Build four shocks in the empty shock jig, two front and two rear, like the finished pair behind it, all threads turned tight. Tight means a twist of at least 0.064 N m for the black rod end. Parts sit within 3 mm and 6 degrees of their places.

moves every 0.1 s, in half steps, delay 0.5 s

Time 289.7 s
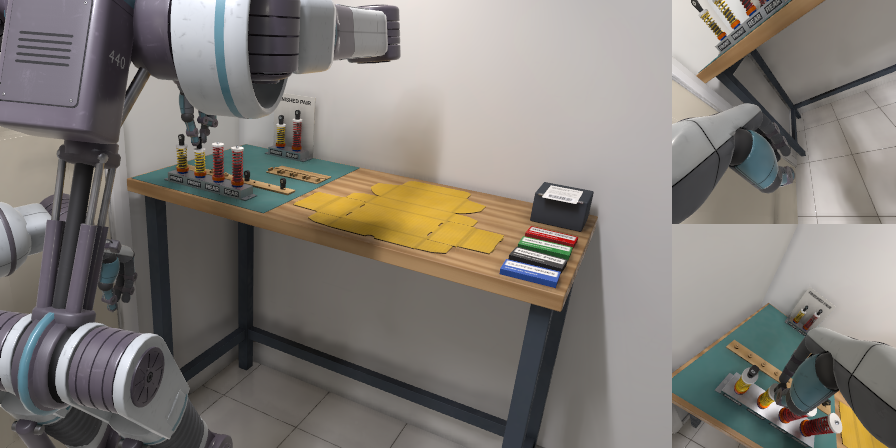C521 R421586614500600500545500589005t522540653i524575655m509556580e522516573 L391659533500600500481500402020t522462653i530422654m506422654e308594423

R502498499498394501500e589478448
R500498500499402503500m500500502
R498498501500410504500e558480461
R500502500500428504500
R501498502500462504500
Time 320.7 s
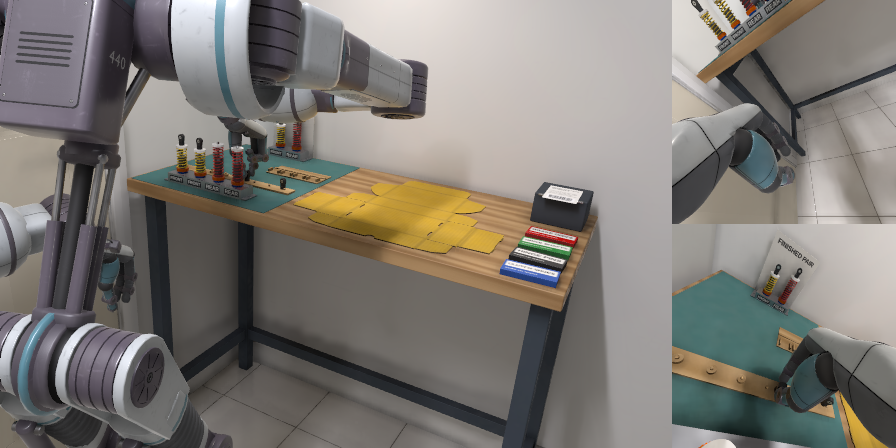C521 R450609625500600500567500575000t522544654i524573655m509555592e537542561 L391659533500600500481500402020t522462653i530422654m506422654e308595423

Rt502518493i503482493
Ri503481493m500500496
Rt502517494m500500496
Rm500500496
Rm500500496
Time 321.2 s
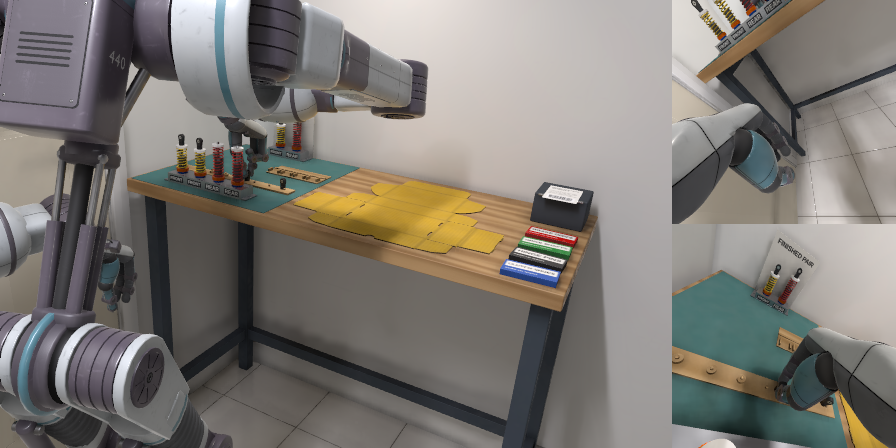C521 R450609625500600500567500575000t522547653i525570655m509555591e537542561 L391659533500600500481500402020t522462653i530422654m506422654e308595423

hold
R500492500m500500496
R500480500
R500466500m500501497e502478506
R500454500e504472505
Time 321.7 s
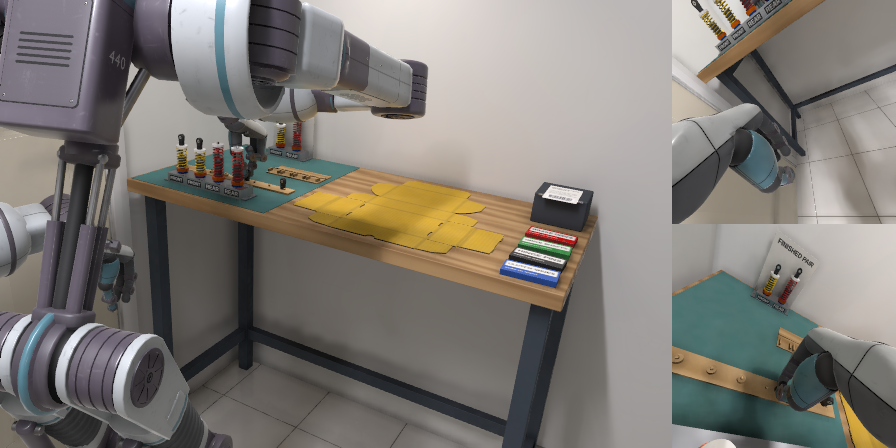C521 R450609625500600500567500575000t521547653i525570655m509554585e537542561 L391659533500600500481500402020t522462653i530422654m506422654e308595423

R500430500502498499500e505462507
R497410497503496497500e506452508
R490404487503494497500e501430513
R479408474503492497500e495392519
R459428454503492497500e480374525
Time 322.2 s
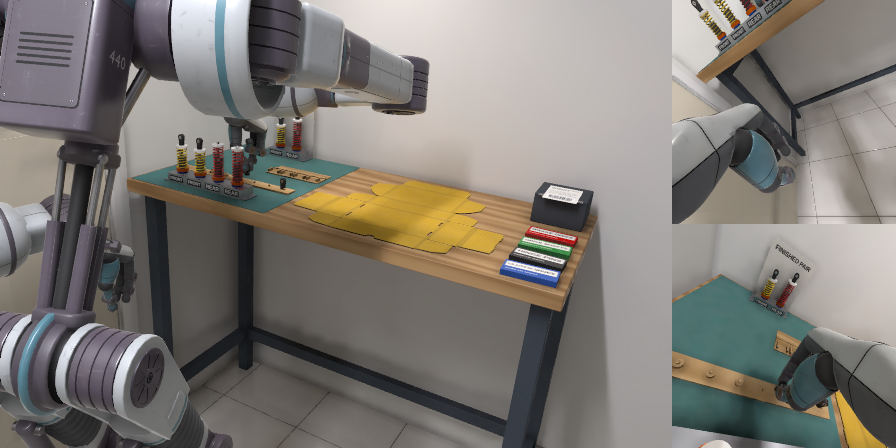C521 R450604625500600500567500575000t521547653i525569655m509555580e537540561 L391659533500600500481500402020t522462653i530422654m506422654e308595423

R445450436503494497500e459376528
R443462435501494497500e452386524
R453470444501496497500e449396519
R468482459499498498500e458428513
R479486476499498498500e473452507
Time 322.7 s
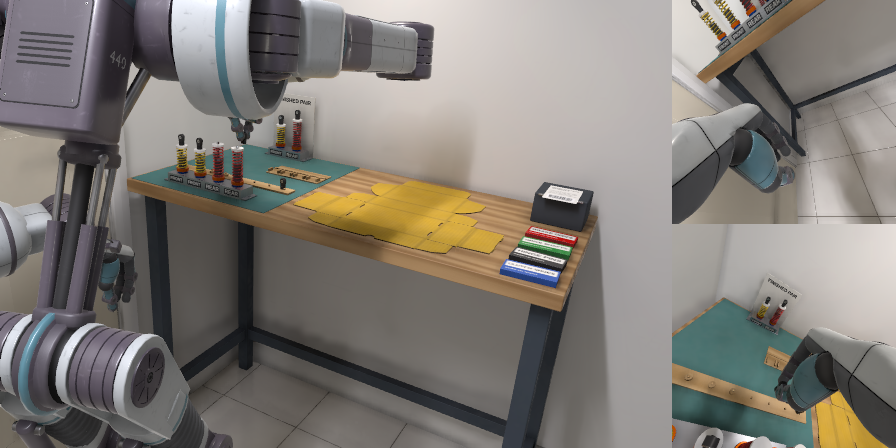C521 R447582622502600504563496578000t521547653i525569655m509555579e538523564 L391659533500600500481500402020t522462653i530422654m506422654e308595423

R491496489
Rt504517494m500501499
hold
hold
hold
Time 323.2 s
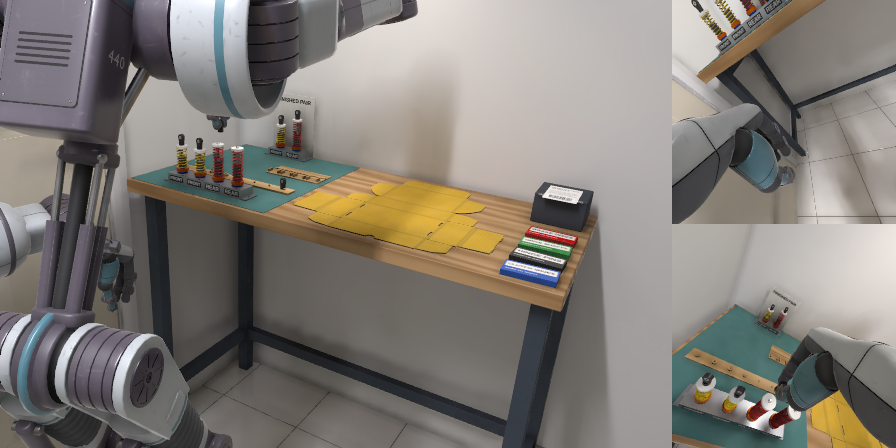C521 R435573607504600506560493580000t521547653i525569655m509555579e527496569 L391659533500600500481500402020t522462653i530422654m506422654e308594423

R499510498501504502500e496496502
R501520497501506502500e493494503
R501526497501508502500e489490505
R501522497501506502500e486488503
R499518498501504502500e493496503
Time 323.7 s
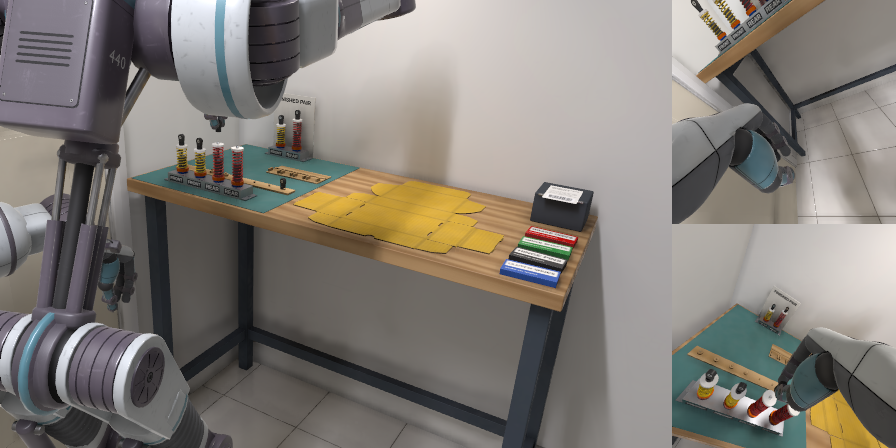C521 R434573606504600506559493580000t522547653i525569655m509556579e526493570 L391659533500600500481500402020t522462653i530422654m506422654e308594423

R499512498
R502512499
R501508502500502500500
R500506500500512500500
R499506498498522501500e472490510
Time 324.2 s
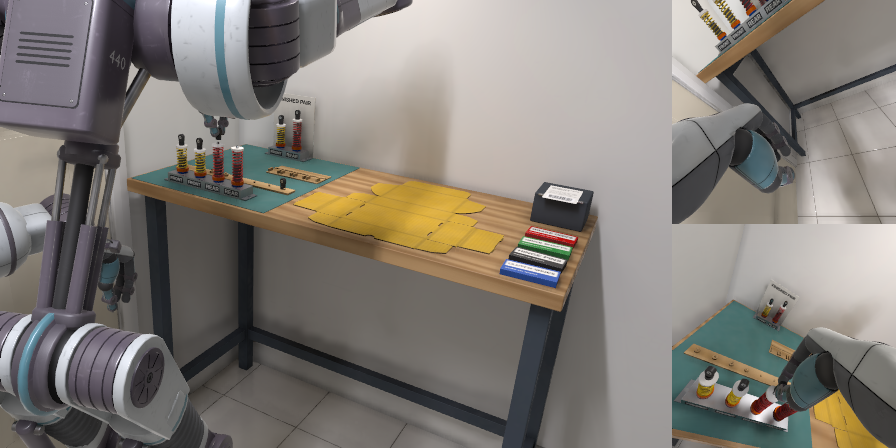C521 R434578606503600506563493577000t522547653i525569655m509556579e523492571 L391659533500600500481500402020t522462653i530422654m506422654e308595423

R500506500497528499500e463470511
R498506501499528498500e461476512
R498506501499528498500e463480511
R501506502500528500500e460472508
R501506502500518500500
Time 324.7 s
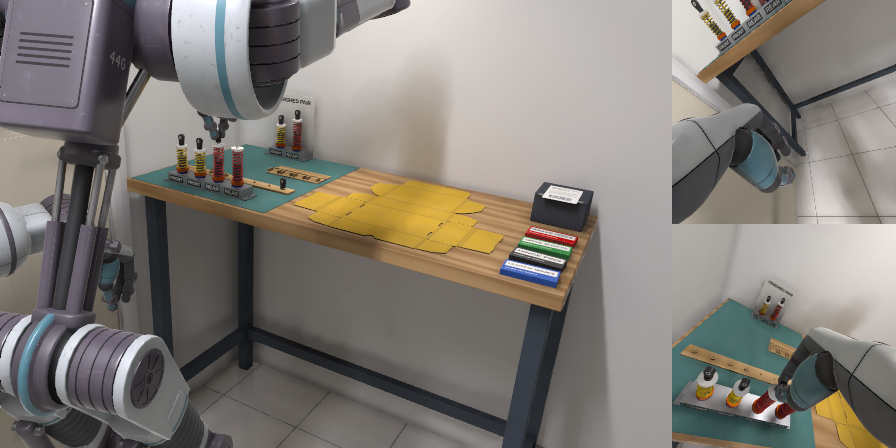C521 R434580606503600506568494573000t522547653i525569655m509556579e522493571 L391659533500600500481500402020t522462653i530422654m506422654e308595423

hold
hold
hold
Rt502509498i501491497
Rt499500500i500499500
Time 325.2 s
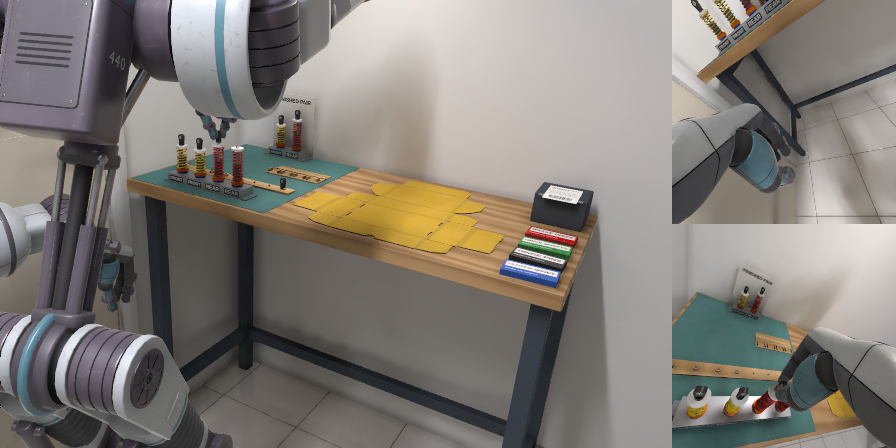C521 R434580606504600505584494554000t522547653i525569655m509556579e513486574 L391659533500600500481500402020t522462653i530422654m506422654e308595423

Rt500499500i500501500
hold
R502504499t501499500i500501500
hold
Rt501495500i500505500m500500501
Rt500490500i498510499m500499506
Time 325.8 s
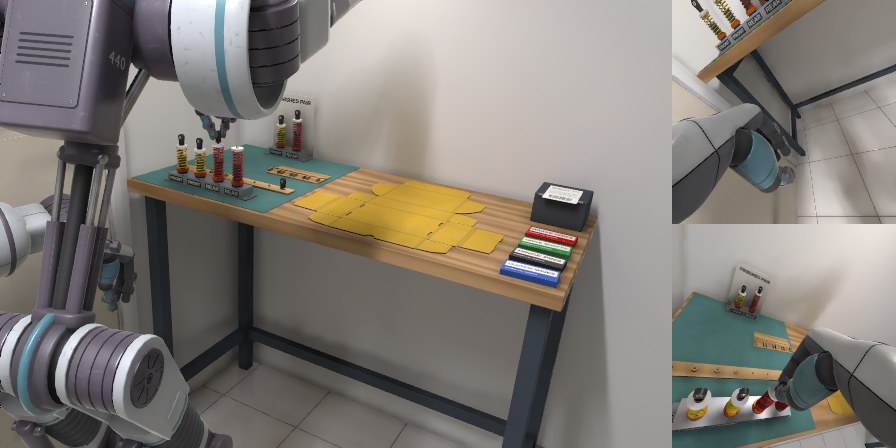C521 R434580606504600505584494554000t521546653i525570655m509556579e512485574 L391659533500600500481500402020t522462653i530422654m506422654e308595423

Rt500491500i499509499m500500507
Rt500495500i499505500m500499505
Rt500499500m500497506
Ri500499500m500498506
R501498502496500502500
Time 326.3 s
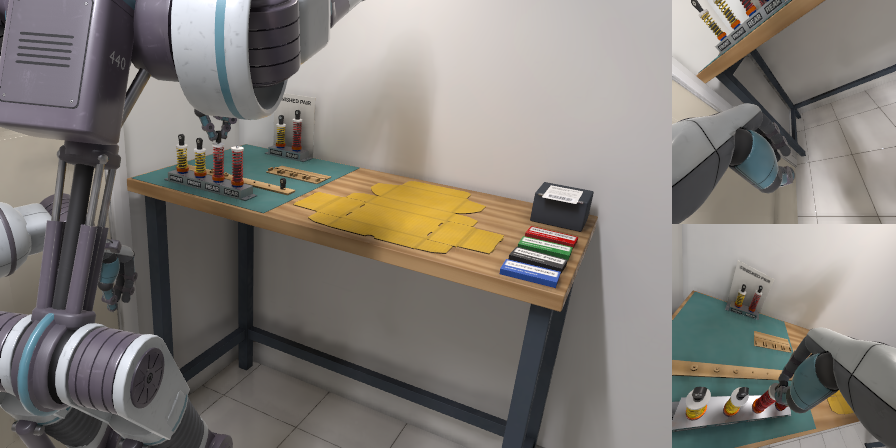C521 R434580606504600505584494554002t522543653i525574655m509556579e512485574 L391659533500600500481500402020t522462653i530422654m506422654e308595423

R502494506492500508500
R504494505490478508500m500501502e539494484
R503496503493440505500m500501502e558480472
R503498501496410502500
R500498500501398502500e588480451
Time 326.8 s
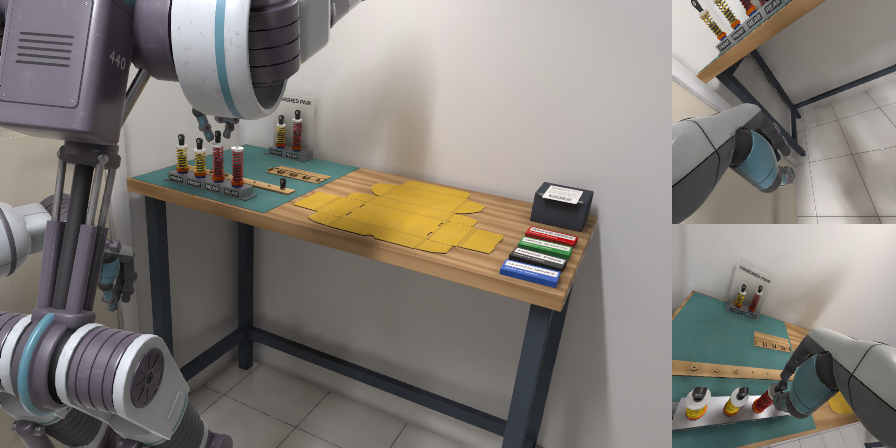C521 R434580606504600505584494554010t522536653i524580655m509553590e512485574 L391659533500600500481500402020t522462653i530422654m506422654e308595423

R499500498501398502500
R499500498501398502500e599494440
R499502498499398503500e591500438
R500500500499400503500e580496441
R500498500500406504500e559488450 Le502500499
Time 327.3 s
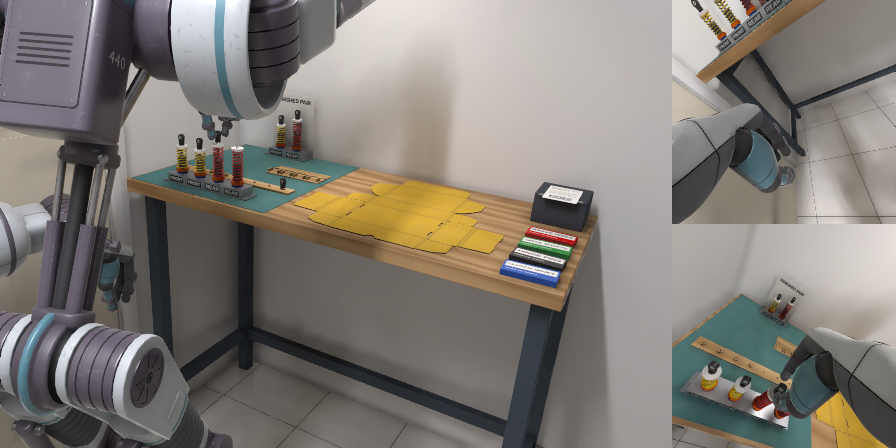C521 R434579607501600499551501586011t522536653i524580654m509554592e523483569 L391659533500600500481500402020t522462653i530422654m506422654e308595423

R500500500500418504500
R499502498499428503500e508460477
R498498501499436503500e480438489
R498498501499448503500
R499500503499456503500e495484498
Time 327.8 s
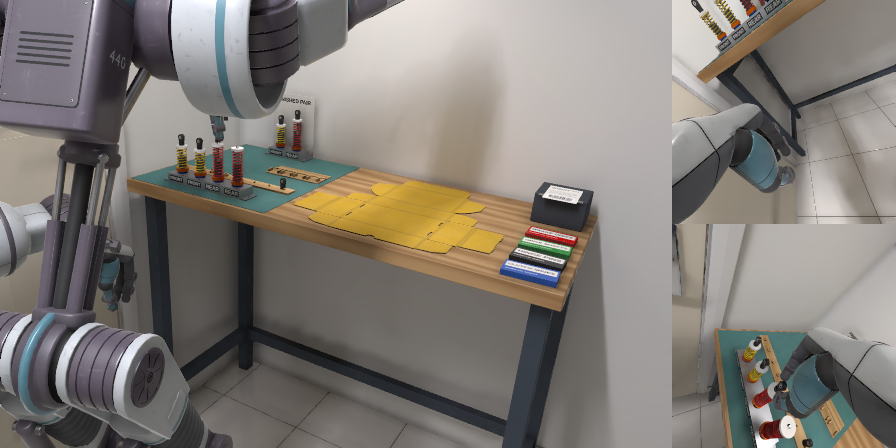C521 R434579606502600500464501593011t522536653i524580654m509555592e544480555 L391659533500600500481500402020t522462653i530422654m506422654e308594423

R501500502498460501500e520542502
R501502502498460501500e543590504
R500500500499458503500e546614502
R500502500499452503500
R499504498498446501500
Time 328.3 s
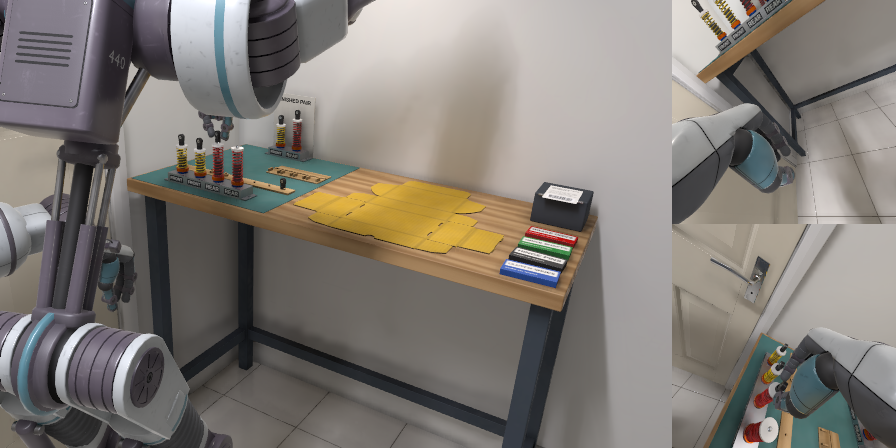C521 R434579606501600500418500558011t522536653i524580654m509555592e545469550 L391659533500600500481500402020t522462653i530422654m506422654e308594423

R497496499500442500500
R497500499500432500500
R498502501500420500500e462562539
R498502501497430499500
R498500501499464498500
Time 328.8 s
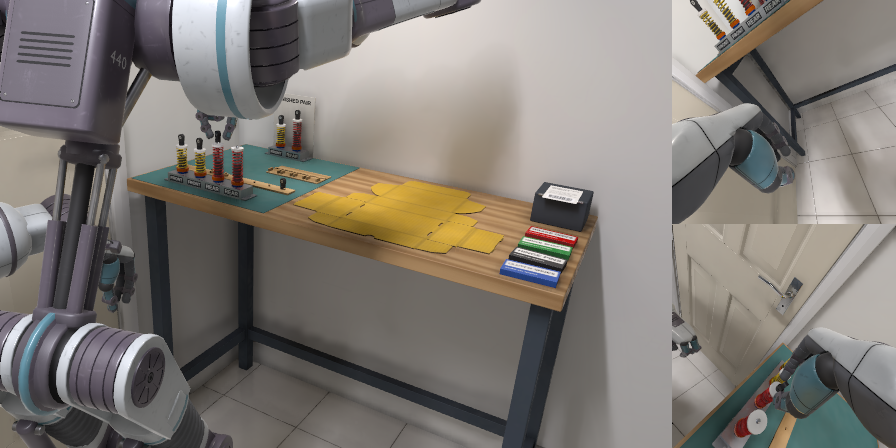C521 R434579606500600500402500521011t522536653i524580654m509555592e553489551 L391659533500600500481500402020t522462653i530422654m506422654e308594422

R497500499499490498500
hold
hold
R501502502
hold
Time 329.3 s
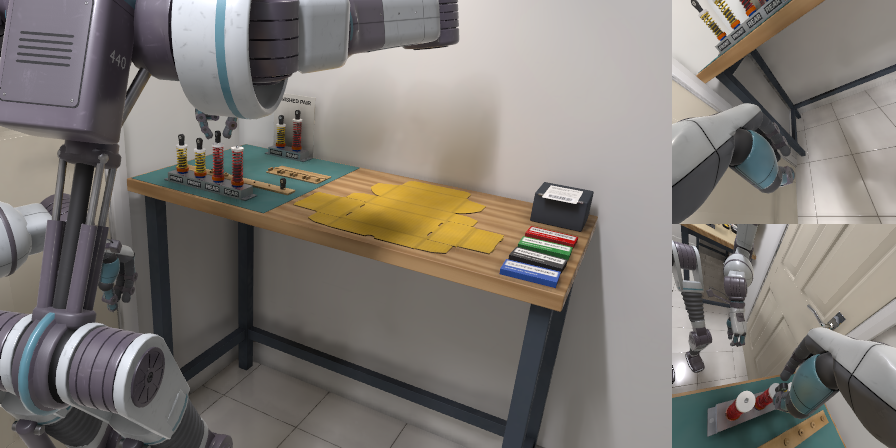C521 R433579606499600500407499463011t522536653i524580654m509555592e548506557 L391659533500600500481500402020t522462653i530422654m506422654e308594422

hold
hold
R500498500500472500500t500503500i500498500
R498498501500448500500t500504500i500497500e455512534
R495502504500458500500t500504500
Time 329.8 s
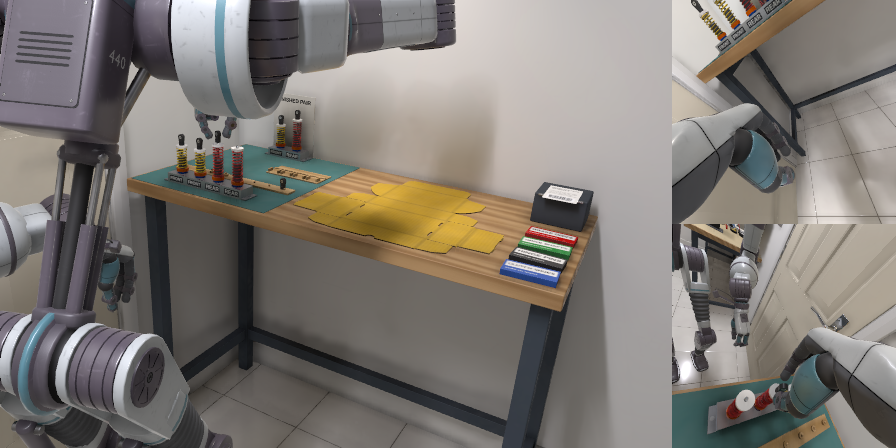C521 R434579606499600500408499462011t522536653i524580654m509555592e547507558 L391659533500600500481500402020t522462653i530422654m506422654e308594423

Rt500504500i500497500
R500498500t500504500i500497500
R501498497500506500500i500497500
R500500500500542500500t499504500i500496500
R501502502499578498500e556470457
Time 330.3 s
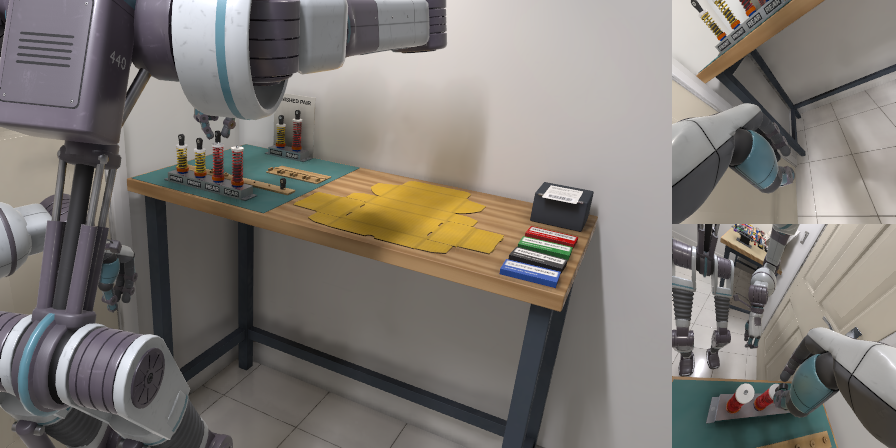C521 R433579606499600500418499442007t522539653i524578655m509555592e543509561 L391659533500600500481500402020t522462653i530422654m506422654e308595422

R504498500500590500500i501496500
R504496498503586501500t501505499i501496499e546438455
R501498497503576501500t502512496i502489496m500500496
R500498500502562504500t503519493i502483493e516426472
R500500500502554504500t502517494i502485494
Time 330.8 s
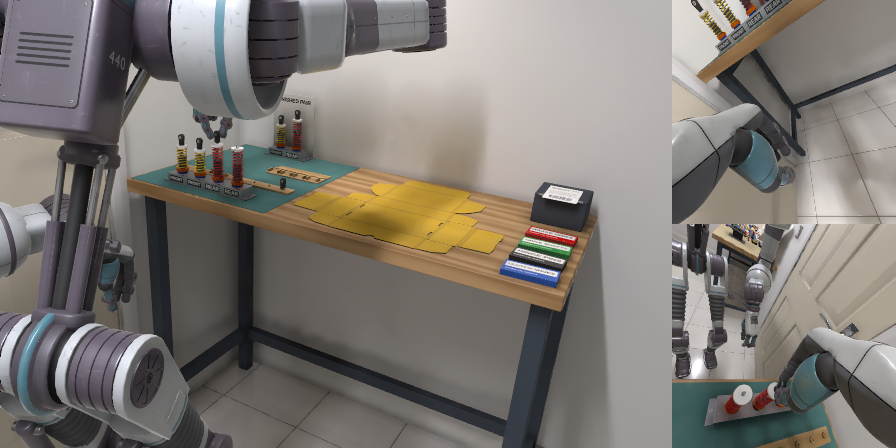C521 R433579607500600500410500457000t521544653i524573655m509555592e543508561 L391659533500600500481500402020t522462653i530422654m506422654e308595422

R501498502503550501500t502517494i503484494m500500496
R499498498502548499500i503483494m500500496
R501498497500546500500t502517494m500500496e485452495
R501498497500546500500m500500496e505502496
R500500500502546499500e521544498 Le500502500
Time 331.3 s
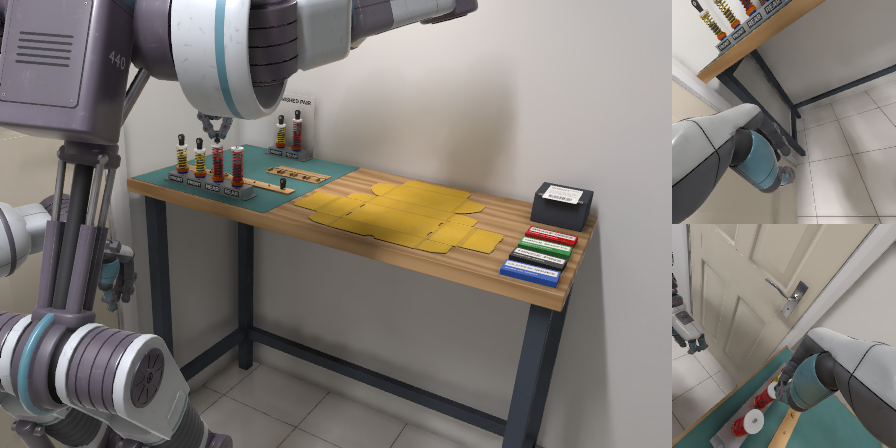C521 R433579607500600499403500523000t521547652i524570654m509555589e552493552 L391659533500600500481500402020t522462653i530422654m506422654e308594423

R503502501502548499500t502516494i502484494m500500496e526572500
R501498502502560499500i502485494m500500496e522590506
R501496502502574499500
R500500500500586500500t502515495i502486495m500501498
R500496500502594499500
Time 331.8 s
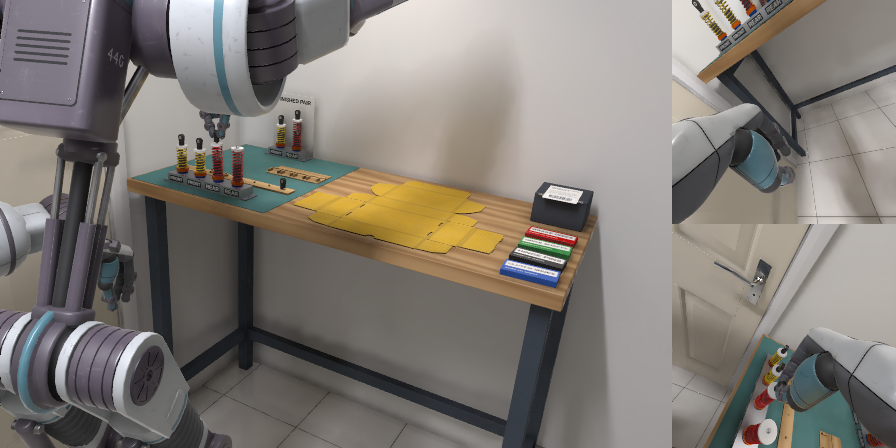C521 R433579607500600499421500562000t521547653i525570654m509555583e550479549 L391659533500600500481500402020t522462653i530422654m506422654e308594423

R499500498501600497500t503516494i503485494e426510561
R499500498501602497500e411504567
R499500498500588496500t501509497i501491497
R501500497500556496500t500501500i500499500
R502498499500526496500t499499500i499501500e465496519
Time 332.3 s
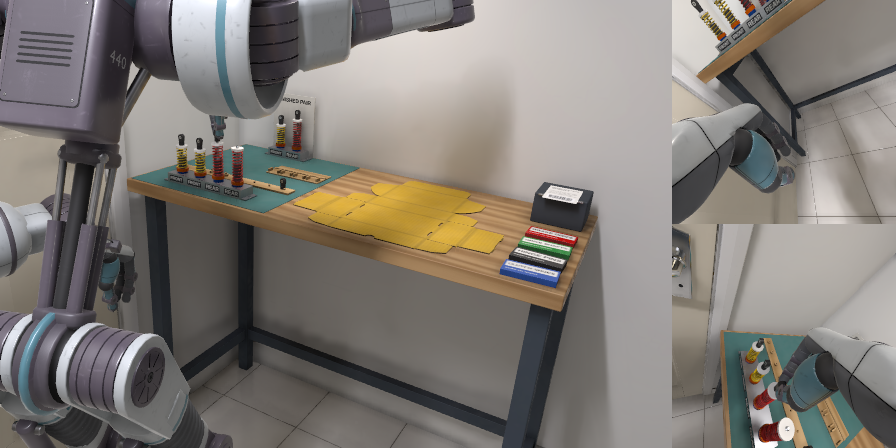C521 R434579607499600499474501596000t521547652i524570654m509555579e552496553 L391659533500600500481500402020t522462653i530422654m506422654e308594423

R501500497498510496500
R501500497t500499500i500501500
hold
Rt501496500i500504500
Rt501491500i499508500m500499506
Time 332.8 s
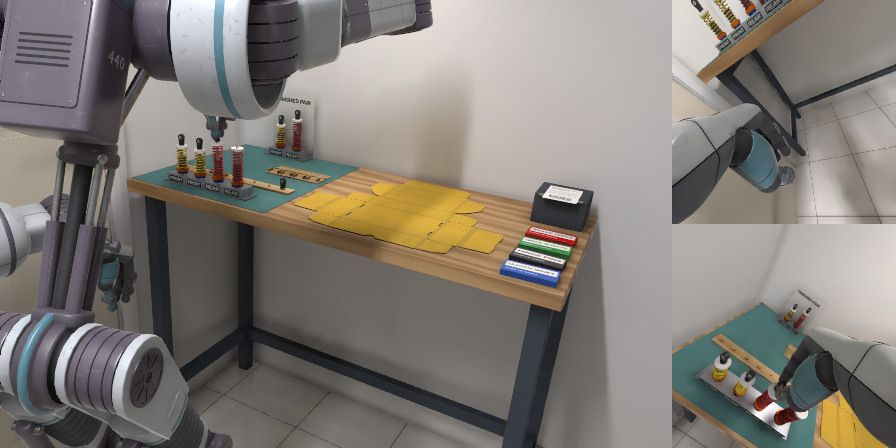C521 R434579607499600501543500590000t521546653i524571655m509556579e535500566 L391659533500600500481500402020t522462653i530422654m506422654e308595422

Ri499507500m500499505
Rt500495500i499504500m500499509
R500500500500492500500
R498500501500458500500m499501505
R498500501500422500500m499500503e570488454
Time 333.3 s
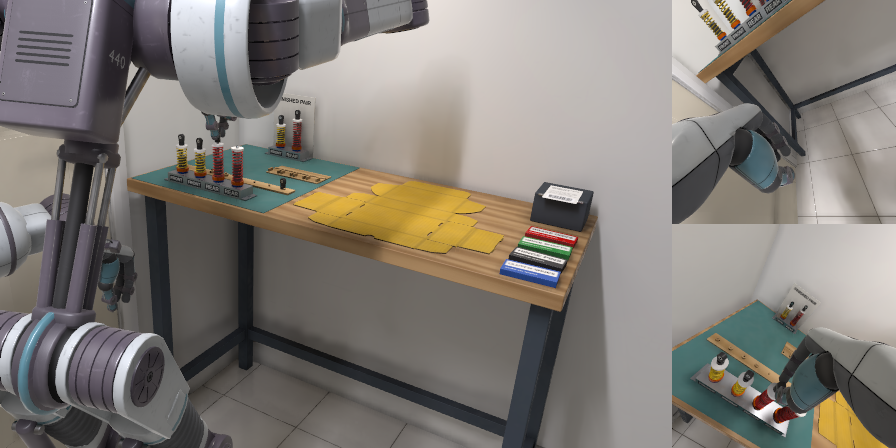C521 R434579606500600500545500589002t521543653i524574655m509556579e533499567 L391659533500600500481500402020t522462653i530422654m506422654e308594422

R502500499499402503500m500500503
R502498499499398503500m500500503e584490435
R502500499499404503500
R498498501499412503500m500500502e551490455
R498500501500422504500e528466467
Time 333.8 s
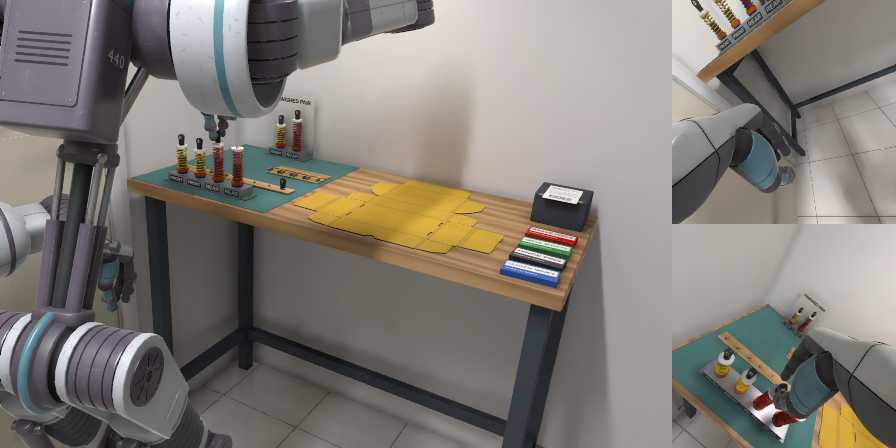C521 R434580607501600500526500596011t522536653i523580655m509555589e536499565 L391659533500600500481500402020t522462653i530422654m506422654e308594423

R498500501500434504500
R501496502499442503500
R502506499496446502500
R499498503499446503500
R498498501499446503500e506538504
